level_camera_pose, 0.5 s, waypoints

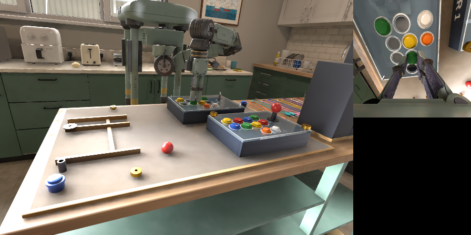R 87 203 751, 0 100 0, 22 0 -97, 23. Base. Camera 305, 3 38 93, 100 -8 0
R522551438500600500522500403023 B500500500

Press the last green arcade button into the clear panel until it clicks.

R522558438500600500522500403013
